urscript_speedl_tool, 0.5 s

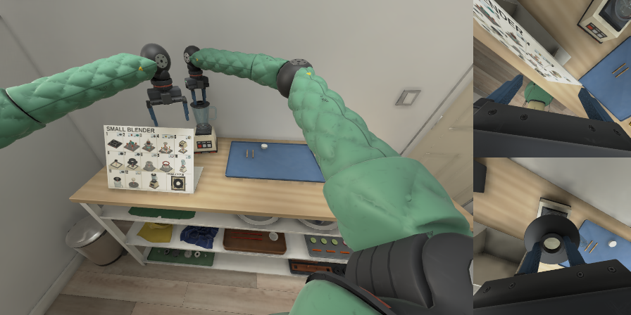R -201 293 872, 0 100 0, 83 0 56, 44. L -261 275 597, 0 100 0, 91 0 42, 110. Base. Camera 596, 0 62 79, 100 0 0

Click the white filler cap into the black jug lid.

speedl(in_tool([-0.002, 0.002, -0.028, 0.00, 0.00, 0.00]), a=5) # right
rq_move(126) # right
speedl(in_tool([-0.001, 0.000, -0.001, 0.00, 0.00, 0.00]), a=5) # left
rq_move(0) # left
set_base([0.000, 0.000, 0.000])
